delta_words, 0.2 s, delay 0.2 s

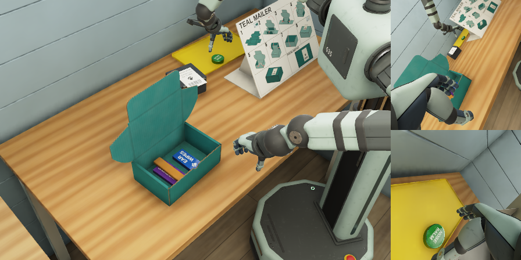R 95 929 1452, 2 100 -1, 64 -1 76, 81, tips 13 -14 101, 17 92 103, 4 93 104, -11 94 100. L 149 812 717, -1 100 4, 46 4 -89, 55, tips 12 -6 104, 18 -73 105, 3 -73 105, -10 -73 102. Base. Camera 1010, 0 70 71, 100 0 0

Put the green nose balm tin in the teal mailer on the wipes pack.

R left 3 down 28 near 4 tipaway 0 close 7t500511503i500489503m500489502r500489502 L away 1 open 1t500500500i500500500m500500500r500500500 B500500500
